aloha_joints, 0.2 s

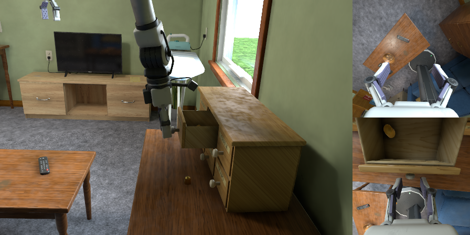R joints 115 34 94 -63 -16 65, 537 -485 127, 12 -10 -99, -60 -80 0, 44. L joints 144 0 99 0 -45 0, 564 247 386, 0 0 -100, 0 -100 0, 96. Torso joints 796. Camera -24 -1044 467, 69 63 -36, 69 -72 4
[2.507, -0.001, 1.729, 0.000, -0.777, 0.001, 1.00, 2.007, 0.590, 1.640, -1.096, -0.284, 1.138, 0.46, 0.796]

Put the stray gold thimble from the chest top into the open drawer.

[2.509, -0.002, 1.730, 0.001, -0.777, 0.001, 1.00, 2.033, 0.670, 1.699, -1.233, -0.283, 1.050, 0.46, 0.796]
